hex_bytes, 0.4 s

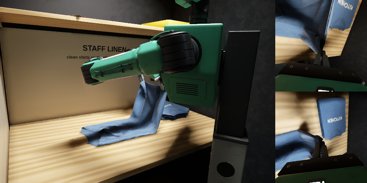R 40 208 1312, 36 90 23, 75 -43 50, 4. L 163 211 1121, 35 91 23, 76 -42 50, 4. Base. Camera 493, 1 21 98, 100 -4 0

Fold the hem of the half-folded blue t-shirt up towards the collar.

82D5876CE800800800FBD81C5806CB800800800FBC800800800
